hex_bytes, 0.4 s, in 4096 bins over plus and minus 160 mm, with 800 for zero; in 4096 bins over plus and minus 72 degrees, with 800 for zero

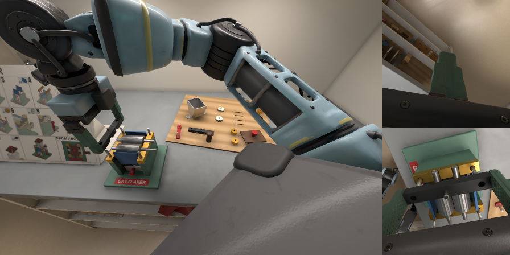R -212 235 231, 0 100 1, 4 -1 100, 103. L -433 139 -141, 0 100 0, -89 0 -45, 0. Base. Head -42 44. Camera 387, 0 69 72, 100 0 0

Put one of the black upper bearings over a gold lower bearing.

7FC7FB8AD80080080026D800800800800800800FF7800800800800800
